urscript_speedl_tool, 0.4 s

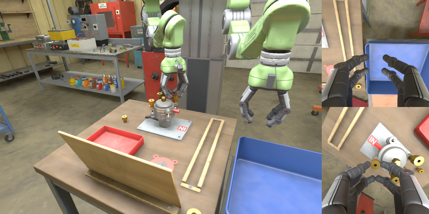R 37 294 668, 0 100 0, -97 0 -25, 21, tips 19 -18 147, 18 19 147, -18 7 143, -18 -8 143. L 259 271 422, 0 100 0, 89 0 -46, 32, tips 18 24 146, 18 -24 146, -18 -24 146, -18 24 146. Base. Camera 1251, -3 47 88, 100 5 0

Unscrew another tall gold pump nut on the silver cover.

speedl(in_tool([0.017, -0.035, 0.000, 0.00, 0.00, 2.21]), a=5) # right
rq_move(203) # right
set_thumb([0.000, -0.006, 0.001]) # right
set_index([0.000, 0.007, 0.001]) # right
set_middle([0.000, 0.019, 0.004]) # right
set_ring([0.000, -0.020, 0.004]) # right
speedl(in_tool([0.000, 0.000, 0.000, 0.00, 0.00, 0.00]), a=5) # left
rq_move(191) # left
set_thumb([0.000, 0.000, 0.000]) # left
set_index([0.000, 0.000, 0.000]) # left
set_middle([0.000, 0.000, 0.000]) # left
set_ring([0.000, 0.000, 0.000]) # left
set_base([0.000, 0.000, 0.000])
